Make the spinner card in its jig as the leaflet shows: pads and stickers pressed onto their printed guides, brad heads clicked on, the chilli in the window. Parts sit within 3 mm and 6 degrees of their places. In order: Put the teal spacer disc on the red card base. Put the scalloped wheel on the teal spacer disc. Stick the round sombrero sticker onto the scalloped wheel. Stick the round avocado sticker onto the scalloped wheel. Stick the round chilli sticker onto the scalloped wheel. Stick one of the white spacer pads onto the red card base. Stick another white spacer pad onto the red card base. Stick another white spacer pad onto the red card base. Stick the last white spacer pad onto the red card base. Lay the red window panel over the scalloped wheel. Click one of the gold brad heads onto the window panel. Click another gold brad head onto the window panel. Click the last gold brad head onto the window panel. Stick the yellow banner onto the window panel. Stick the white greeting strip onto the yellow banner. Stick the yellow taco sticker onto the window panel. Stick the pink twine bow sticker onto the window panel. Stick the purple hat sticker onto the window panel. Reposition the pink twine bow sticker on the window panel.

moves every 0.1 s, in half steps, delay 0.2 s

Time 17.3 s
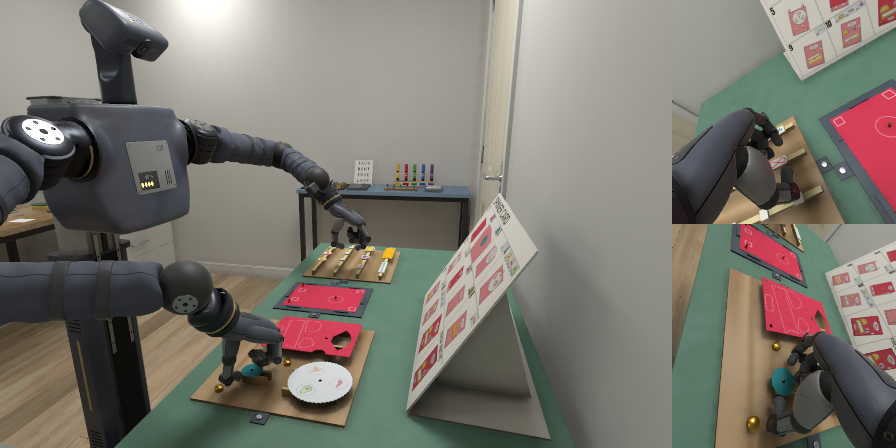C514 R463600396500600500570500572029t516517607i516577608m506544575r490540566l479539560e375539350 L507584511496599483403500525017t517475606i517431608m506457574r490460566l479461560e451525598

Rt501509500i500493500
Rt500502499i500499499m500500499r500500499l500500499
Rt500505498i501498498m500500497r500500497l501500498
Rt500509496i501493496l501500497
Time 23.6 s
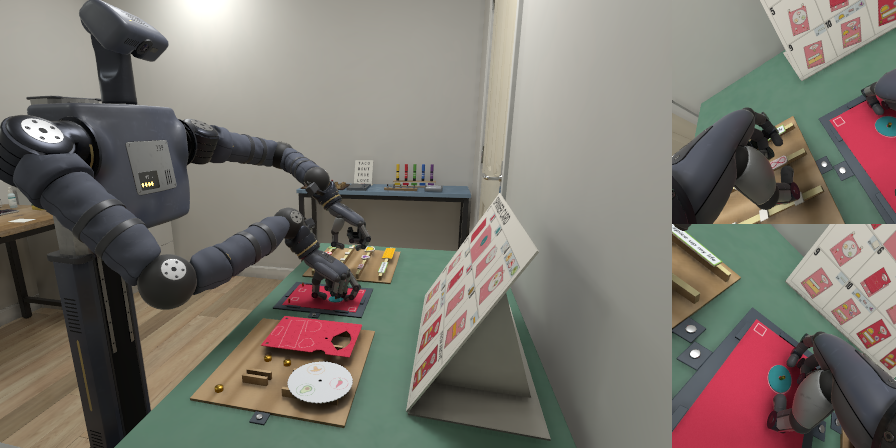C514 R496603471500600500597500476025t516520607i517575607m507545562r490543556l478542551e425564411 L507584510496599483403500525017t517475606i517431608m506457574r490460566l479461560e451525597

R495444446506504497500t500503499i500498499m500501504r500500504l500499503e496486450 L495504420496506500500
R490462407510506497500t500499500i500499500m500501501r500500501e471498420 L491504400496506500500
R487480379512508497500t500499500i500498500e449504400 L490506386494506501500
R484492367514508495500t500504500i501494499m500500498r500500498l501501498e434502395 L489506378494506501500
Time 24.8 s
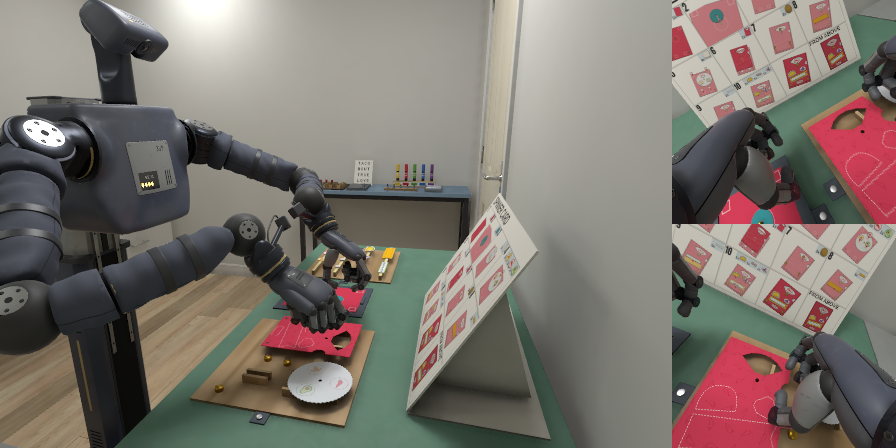C514 R489590411511597520593497464017t517524606i517570607m507544575r490540566l479539559e394558366 L502588447492596474406502535017t517476606i517431608m506457574r490460566l479461560e474543549

R486512395510506495500 L491508382492506501500
R488520415508506495500 L490512390494506501500
R493520440506504495500 L492516410496506500500
R495516464 L494522430496504500500
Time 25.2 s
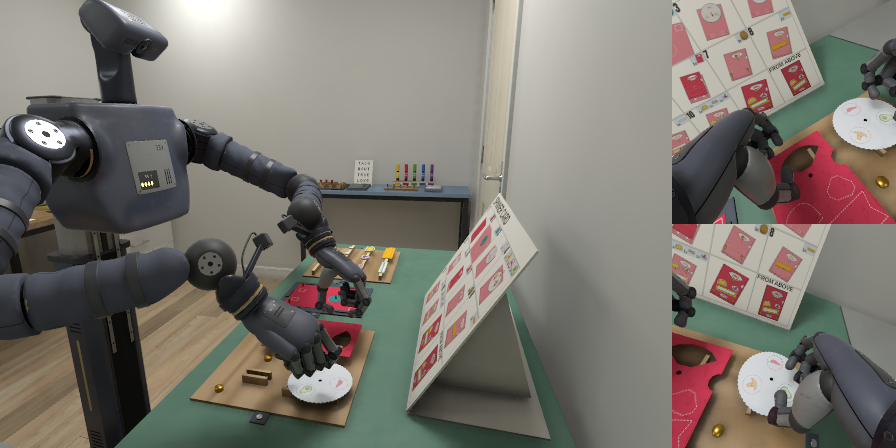C514 R486591385516595527591496459017t517524606i517570607m507544575r490540566l479539560e379551357 L499589421490595470408503540017t517476606i517431608m506457574r490460566l479461560e474545526

R499510484 L496520454
R500504496500502500500 L497516470
L501508486498500498500
R500500502500500500500
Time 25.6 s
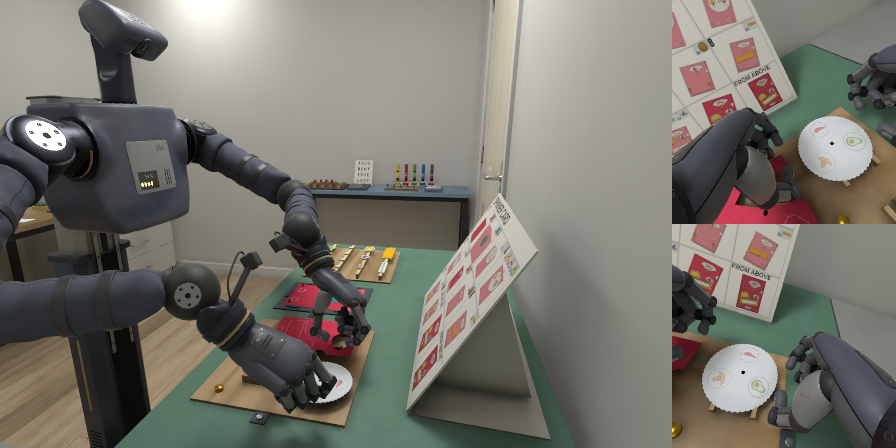C514 R485594376518594529590496458017t517524606i517570607m507544575r490540566l479539560e375549355 L498593404489594468410503542017t517476606i517431608m506457574r490460566l479461560e470547511

L500500502
hold
hold
R500506502 L498506498e502496498
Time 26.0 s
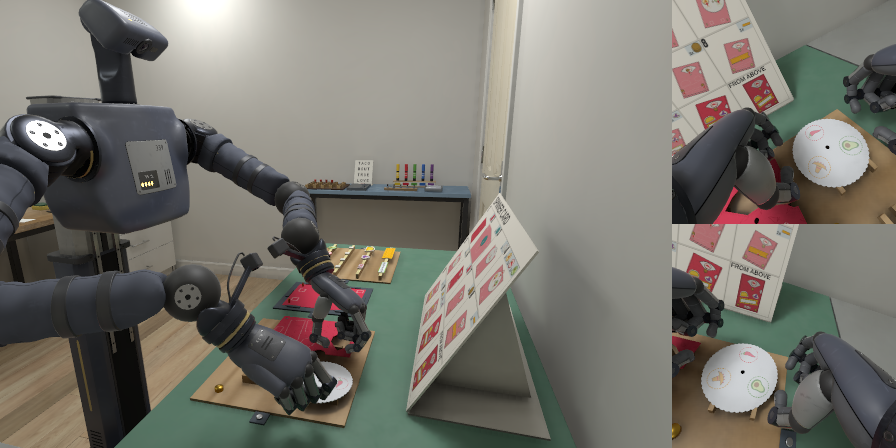C514 R485595376518594529590496457017t517524606i517570607m507544575r490540566l479539560e375550356 L498594402489594467410505542017t517476606i517431608m506457574r490460566l479461560e469547509

R498514502 L496514496
R498520502 L496518496500502500500
R498520502 L496520496
R498518502 L498520498
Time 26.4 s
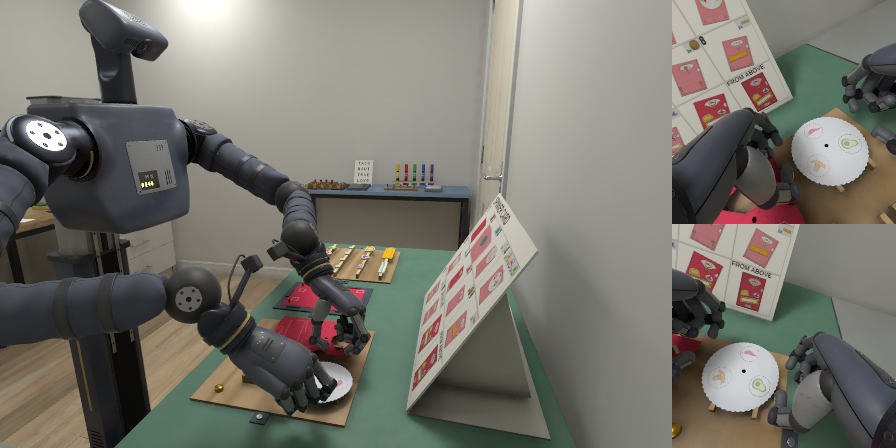C514 R485596376518594529590496457017t517524606i517570607m507544575r490540566l479539560e375550356 L497596402489594467410505542017t517476606i517431608m506457574r490460566l479461560e469547509

R498514502 L498516500
R500510502 L500512500
R500506502 L500506500
R500504502 L498504498
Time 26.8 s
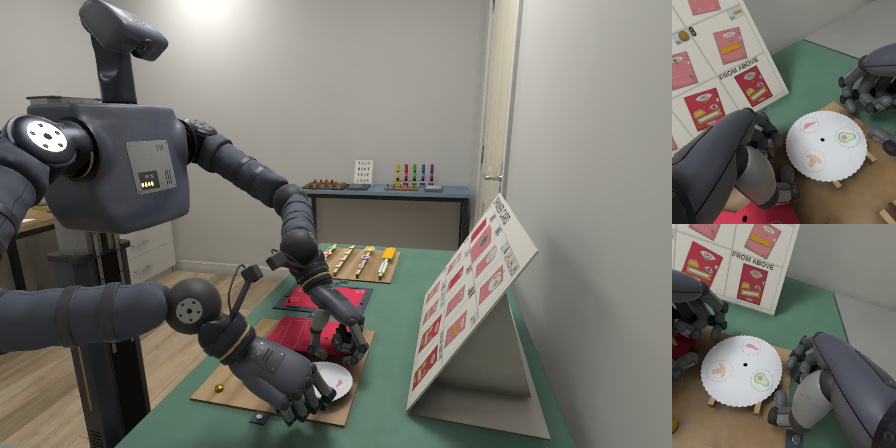C514 R485600376518594529590496457017t517524606i517570607m507544575r490540566l479539560e375552357 L497600402489594468410504543017t517476606i517431608m506457574r490460566l479461560e468549508

R500502504 L498500496
R503500506 L497500494
R503500506 L497498494
R503500506 L497498494
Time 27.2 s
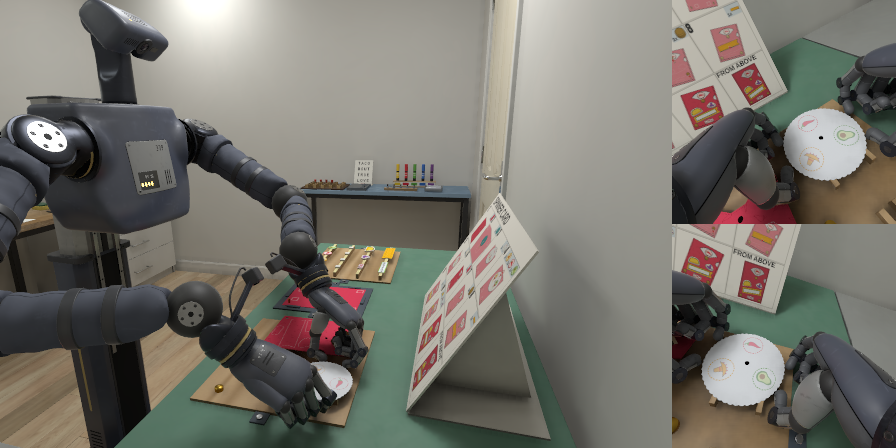C514 R485601377518594529590496457017t517524606i517570607m507544575r490540566l479539560e375552357 L496601401489594468410504543017t517476606i517431608m506457574r490460566l479461560e467549508

R503500506 L498500496
L498500496
Rt501500501i500499501 Lt501500500i500500499
hold
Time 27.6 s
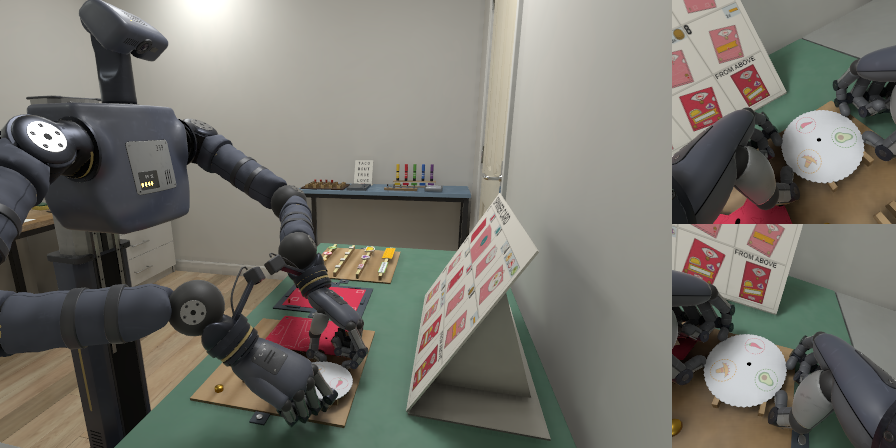C514 R486601378518594529590496457018t516524606i517570607m507544575r490540566l479539560e376553357 L496601400489594468410505543017t516476606i517430608m506457574r490460566l479461560e467549507

hold
R501498506 L496496496
R501494506 L496492496t502500500i500501500
R503486506 L498486498
R503478508t502501500 L498478500
R502470522 L499470514
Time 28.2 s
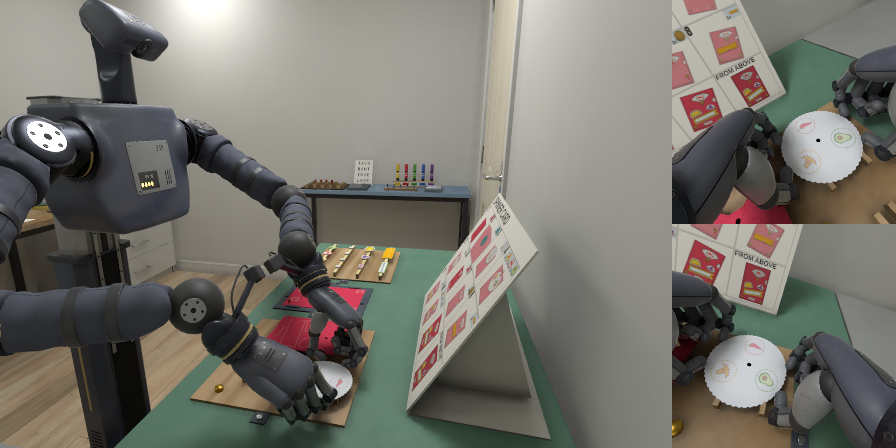C514 R486600378518594529590496457018t516524607i517570608m507544575r490540566l479539560e376553357 L496600400489594468410504543017t516476606i517430607m506457574r490460566l479461560e467549507

R504466542 L499466534t502501501
R506472570 L502474562i500501501e524492566
R508484594i500499499 L504484586t503500501e524496588
R510492614 L505494604i500501500e518500605
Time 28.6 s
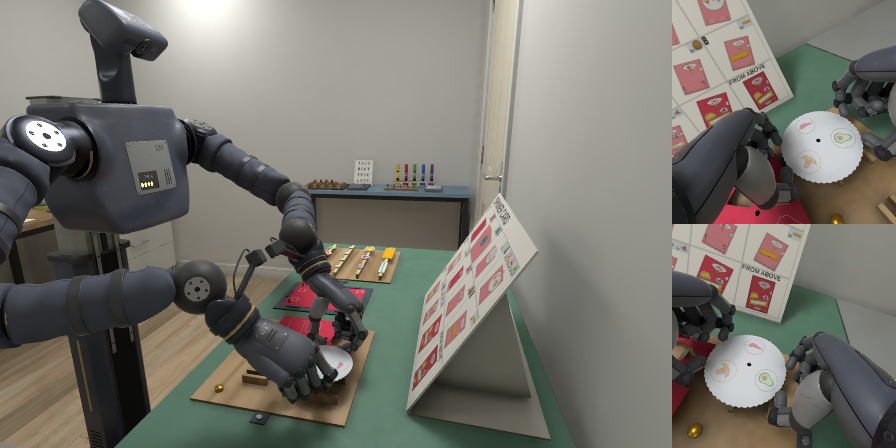C514 R486594383518594529590496457018t516524607i517570608m507544575r490540566l479539560e377552357 L497594405489594468410505543018t516476606i517430607m506457574r490460566l479461560e470548511

R509496622t503501499 L506498614t503500500e510502614
R509498626e552538545 L504500616e502498616
R509498626 L504500616e496492615
R509498624 L506498616e488486614
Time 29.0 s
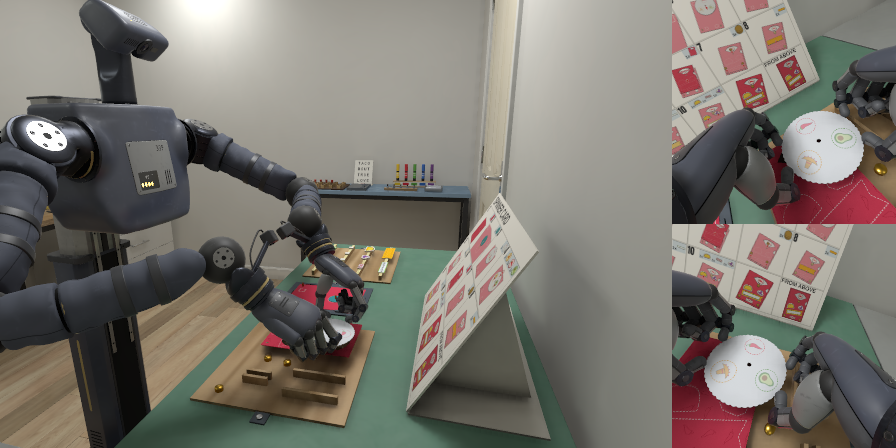C514 R487593402518594529590496457018t516524607i517570608m507544575r490540566l479539560e384559363 L498593425490594467410505543018t516476607i517431608m506457574r490460566l479461560e473547532

R509498626 L504500616t503499500e480482612
R509498626t503501500 L504500616e475476607
R509500624 L504500614e469472605
R508504616 L504506608e464474596
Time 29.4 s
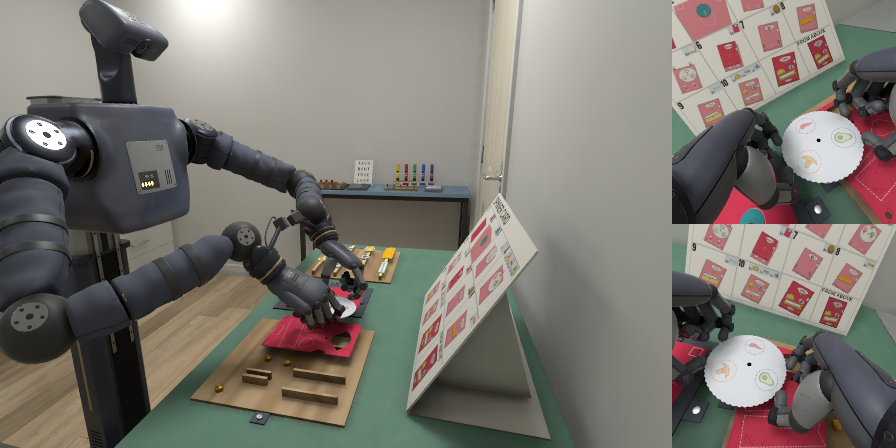C514 R489593431518594529590496457018t517524606i517570608m507544575r490540566l479539560e395566375 L500593453490594468410505543018t517476606i517430608m506457574r490460566l479461560e471545557

R508508606i500498500 L503512596e463476582
R506516586 L501520578
R504522568 L501522558
R502522546 L499520536
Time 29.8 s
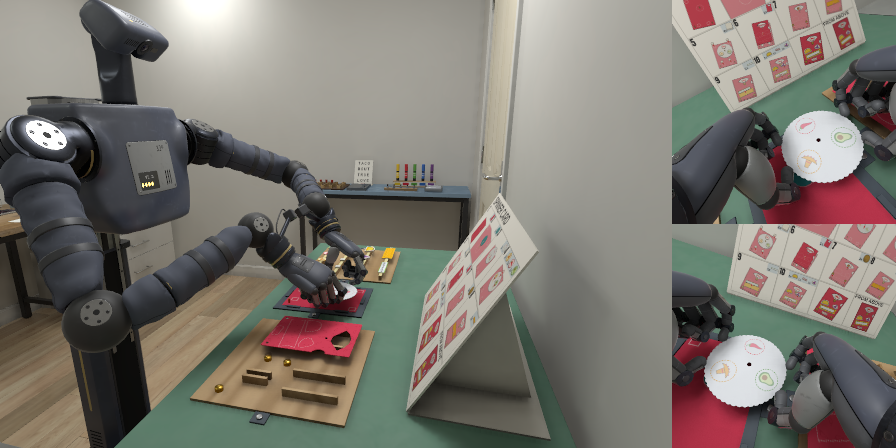C514 R491594453518594529590496457018t517524606i517570608m507544575r490540566l479539560e405572391 L502595476490594467410505543018t517476606i517430608m506457574r490460566l479461560e464539577

R503516530 L498516520i500502499
R501508516
L496504498
L498500496
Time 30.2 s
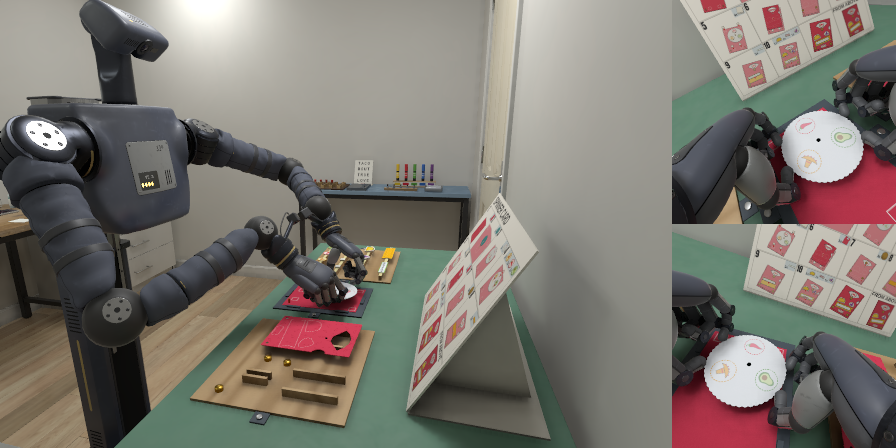C514 R492599461518594529590496457018t517524606i517570608m507544575r490540566l479539560e408574398 L502599483489594468410505543018t517476606i517430608m506457574r490460566l479461560e459538584

hold
L498500496
R501502506t503501500 L496504496
R499506506 L494508497500498500500t503499501
R499508506 L494510497
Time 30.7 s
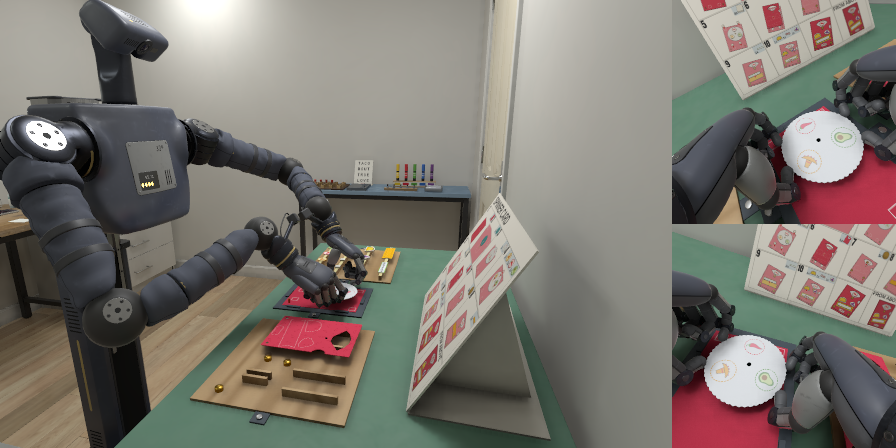C514 R492599461518594529590496457018t517524606i517570608m507544575r490540566l479539560e408575399 L502599484489594468410504543018t517476606i517430608m506457574r490460566l479461560e459538585

R500510504 L496508496t503498501
R500510504t504501500 L497508494
R501508506i500499499 L497508494t503498500
R501506506 L495508494
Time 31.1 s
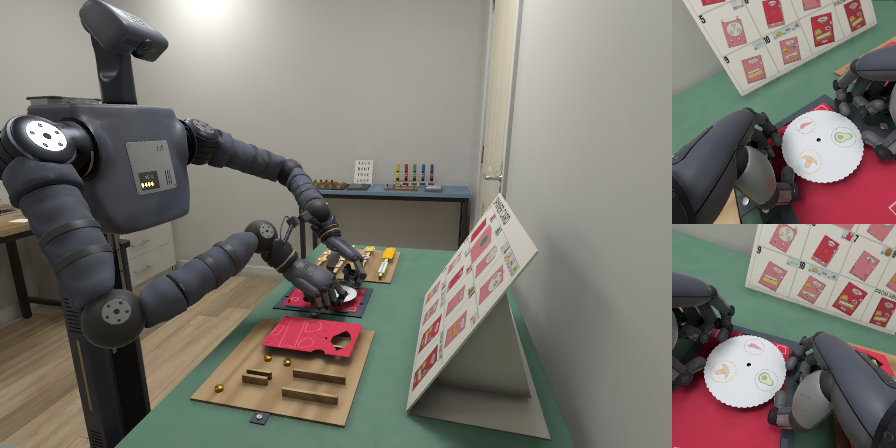C514 R491601461518594529590495457017t517524606i517569608m507544575r490540566l479539560e407575399 L502601484489594468410504542017t517476607i517430608m506457574r490460566l479461560e459539584

R501506506 L495506494
R500506504 L495506494
R500504504i500499500
R501502506 L495504494
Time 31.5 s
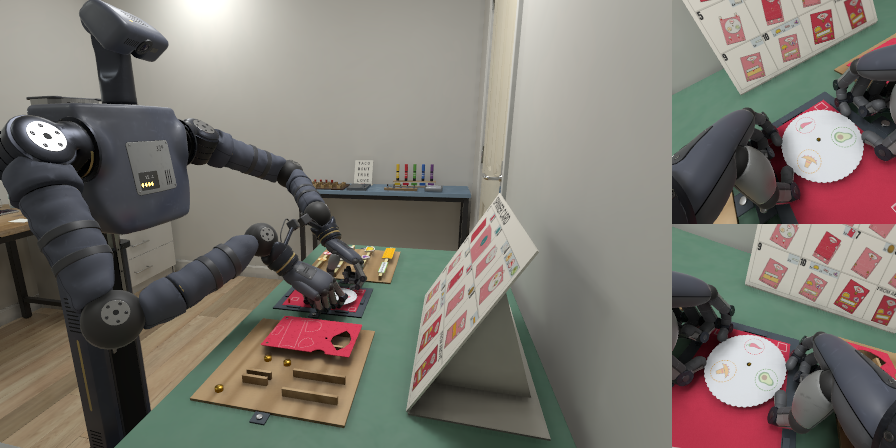C514 R491602461518594529590495457017t517524606i517569607m507544575r490540566l479539560e406576399 L502602484490594468410504542017t517476607i517430608m506457574r490460566l479461560e459539584

hold
hold
R500500502i500499500 L498502496t503499500
R498500500t503501501 L500500500
R498500496t503501501 L500500504
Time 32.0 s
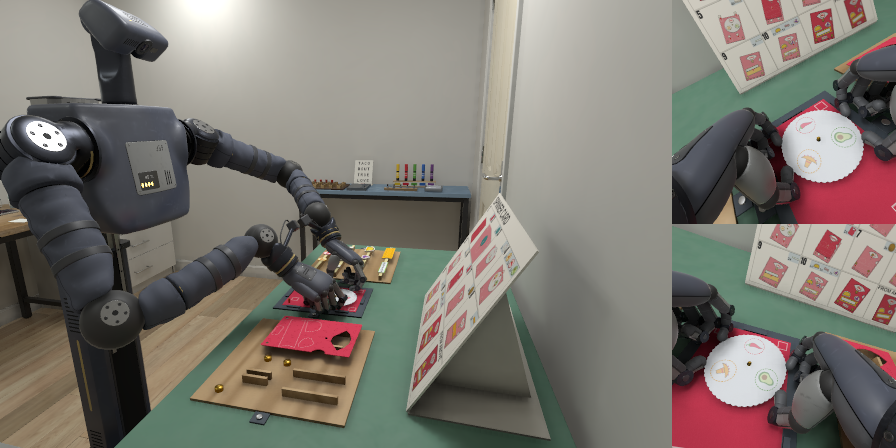C514 R491603461518594529590495457017t517524606i517569607m507544575r490540566l479539560e406576399 L502603484490594468410504542017t517475607i517430608m506457574r490460566l479461560e459540584

R497498494 L500500504
R497496494i500501500 L503498506i500499500
R497496494 L503496506
Rt498499499 Lt499501500
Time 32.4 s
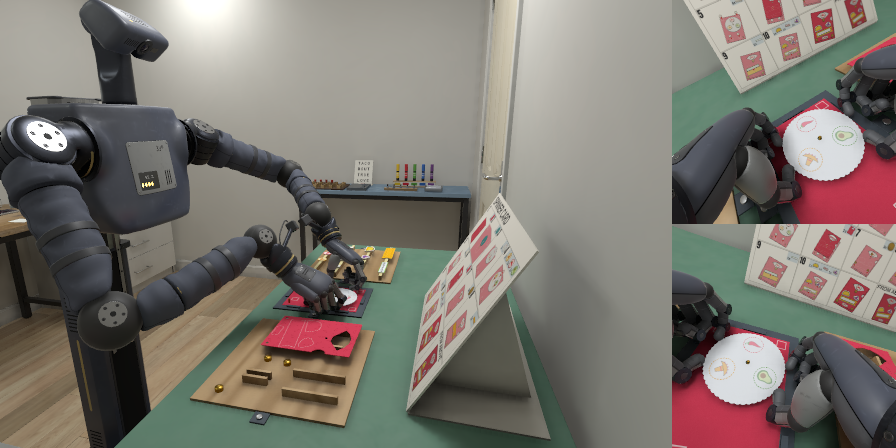C514 R491603460518594529590496457016t519525607i517569607m507544575r490540566l479539560e405576398 L502603484489594467410504543016t519475607i517432607m506457574r490460566l479461560e458539584

Rt497499499 Lt498501500
hold
R500500500500498500500 Lt498501500
hold
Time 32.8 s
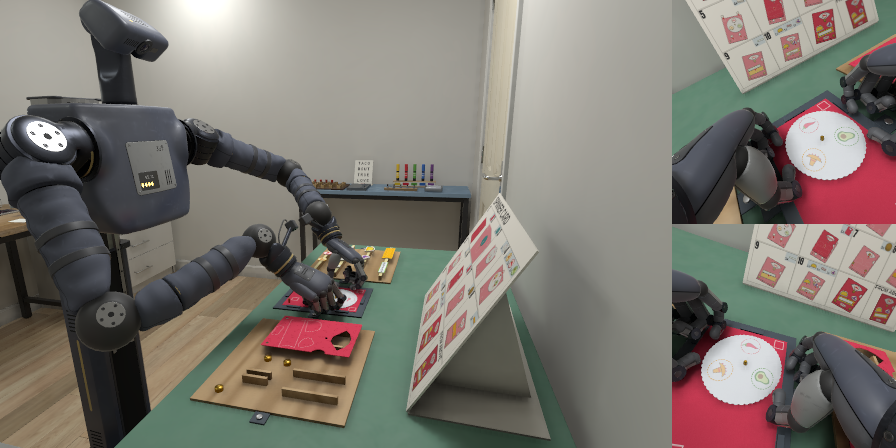C514 R491602460518594529590496457017t518525606i517570607m507544575r490540566l479539560e405576398 L502602485489594467410504543016t519475607i517431607m506457574r490460566l479461560e458539585

hold
R500490500 L500490500
R500476498e510490495 L500478502500502500500
R497458492e513484489 L497460510502508500500
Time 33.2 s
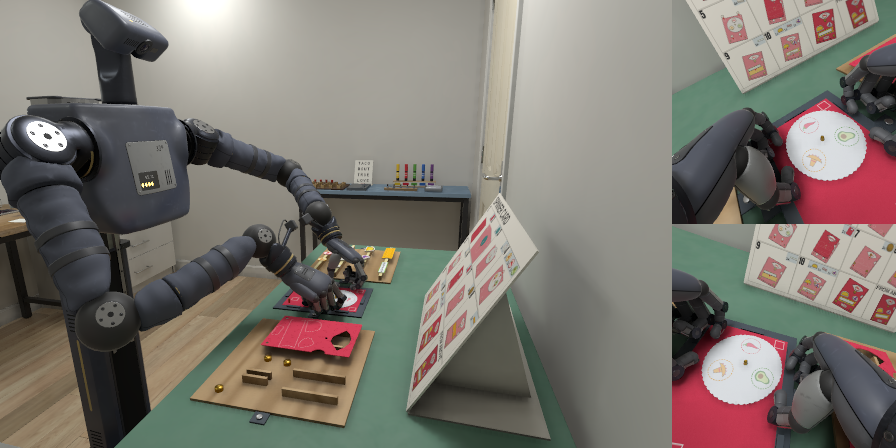C514 R491602460518594529591496458017t517525606i517570607m507544575r490540566l479539560e405576398 L503602485489594468410504542017t517476607i517431607m506457574r490460566l479461560e458539585

R494448482500498502500e510482479 L492450523504518500500
R488452459502492504500e498480460 L486458541508536497500e493438535
R484464435502488504500e480478438 L481474560512550495500e485434539
R481478419502488504500e467476427 L480486568511556491500e477446538
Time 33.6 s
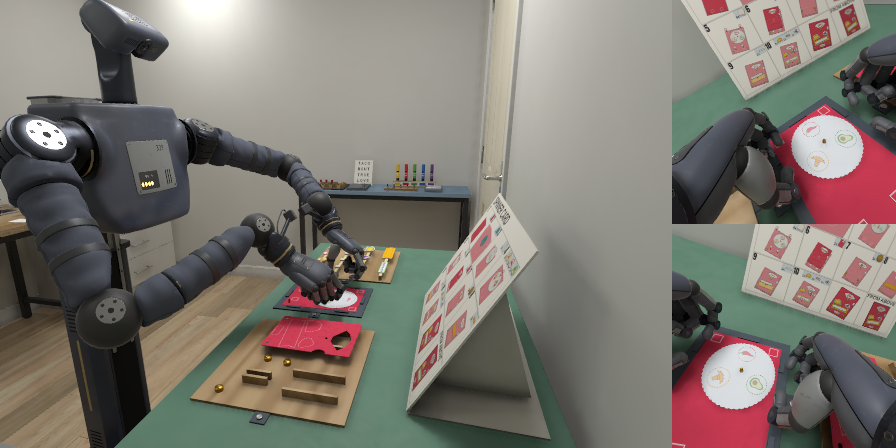C514 R490595458518594529591496458017t517525606i517570607m507544575r490540566l479539560e407573395 L502595488488594470412504548017t517476607i517431607m506457574r490460566l479461560e458533588

R478488416503486506500 L478494568511558491500
R478494416503486506500 L478498570509558491500
R478496410503486506500 L476500572509562489500
R477498404501484506500 L473500577509566485500
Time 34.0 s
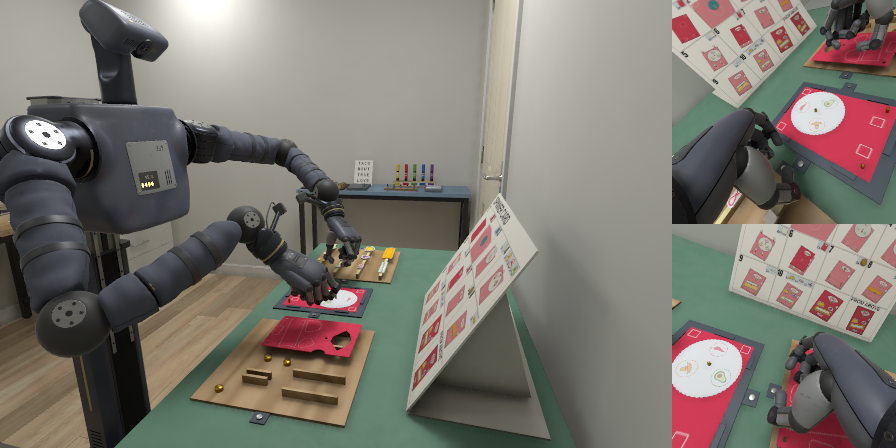C514 R486589442512594532594500467017t517525606i517570607m507544575r490540566l479539560e401568381 L497592502484597484437503578017t517476607i517431607m506457574r490460566l479461560e454522596

R477496400501484508500 L471500581507568485500
R475496398503484508500 L469504583505570486500
R477496406503484506500 L473508579503566484500
R481498421501486506500 L478514568501556486500
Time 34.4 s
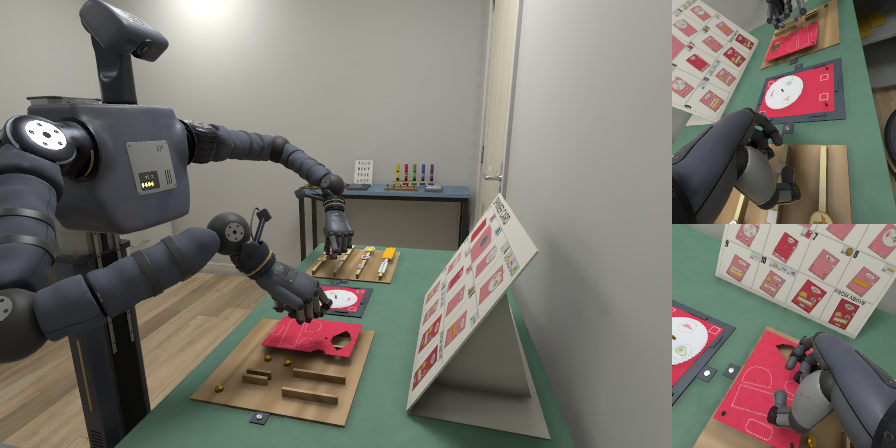C514 R481589422503594534597505478017t517525606i517570607m507544575r490540566l479539560e390560366 L492592519489599496479502598017t517476607i517431607m506457574r490460566l479461560e447519602

R485498441500490504500e473466472 L483518552501544490500
R490498459500494504500 L489516533501530494500
R494500476500496502500 L494510519500516496500
R497500490 L497504508500506498500
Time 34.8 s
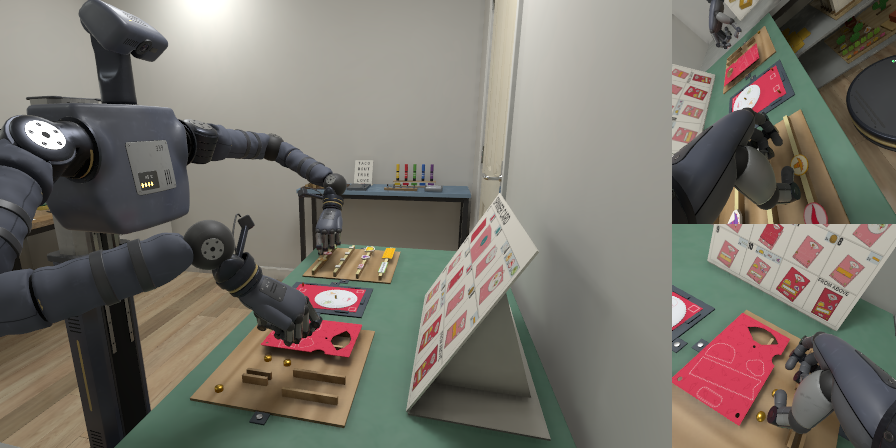C514 R476588405496594535599509488017t517525606i517570607m507544575r490540566l479539560e381552358 L488594533499600500520501598017t517476607i517431607m506457574r490460566l479461560e442518605

hold
hold
hold
L502506498
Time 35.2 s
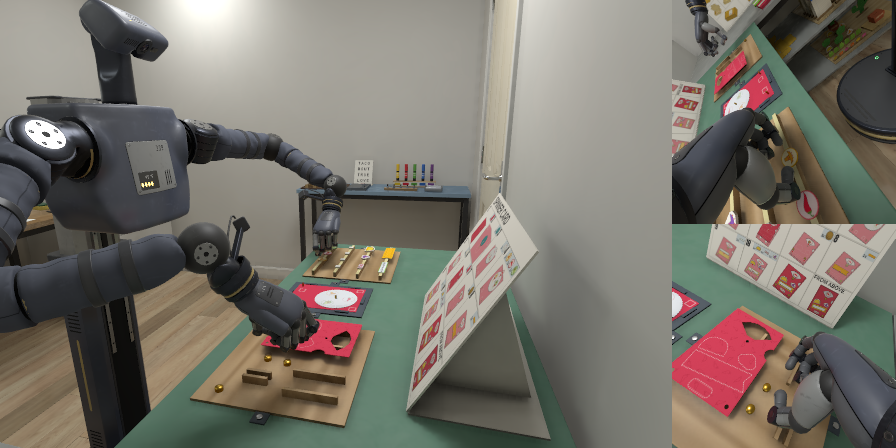C514 R475588402495594535599509489017t517525606i517570607m507544575r490540566l479539560e380550356 L487595536500600500527500596017t517476607i517431607m506457574r490460566l479461560e441518605

L502512496
L501516494
L501516494
L502514496
L500512498
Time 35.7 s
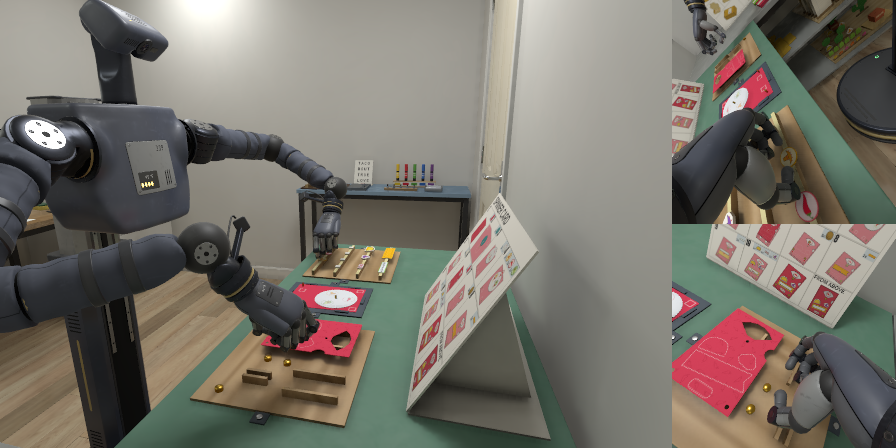C514 R475588402495594535599509489017t517525606i517570607m507544575r490540566l479539560e380550356 L487597535500600500527500596017t517476607i517431607m506457574r490460566l479461560e442519605

R500500500 L498508500
L498506500
Li500500501
hold
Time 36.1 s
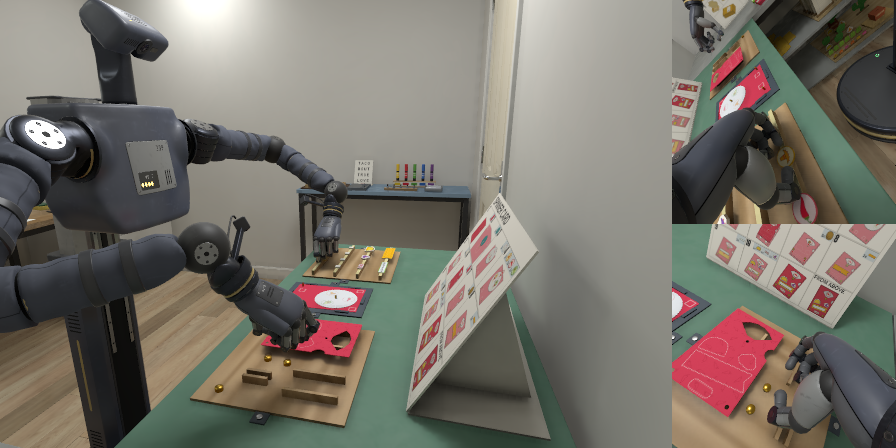C514 R475588402495594535599509489017t517525606i517570607m507544575r490540566l479539560e380550357 L487600534500600500527500596017t517476606i517431607m506457574r490460566l479461560e443520604

hold
L500506500t500495500i500504501
hold
L500506502i500504501
Lt500501500i500499500
Lt500498499i500501499m500500499r500500498l500500499
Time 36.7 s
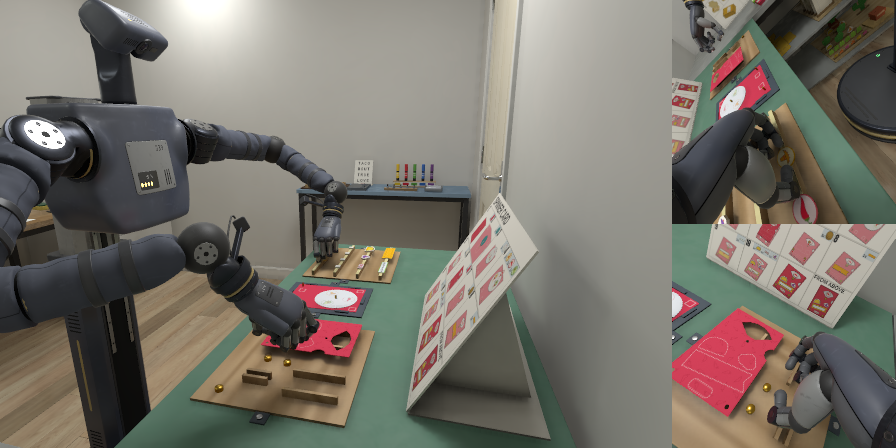C514 R475588402495594535599509489017t517525606i517570607m507544575r490540566l479539560e380550357 L487600534500600500527500596014t517474606i517434607m506457574r490460566l479461560e443520604

Lt501496499i501503499m500500497r500500497l500500497
Lt501496499i501504499l501500497
Lt501495499i501505499m500500497r500500497
L498502500t501495499i501506499m500500497r500500497l501499498
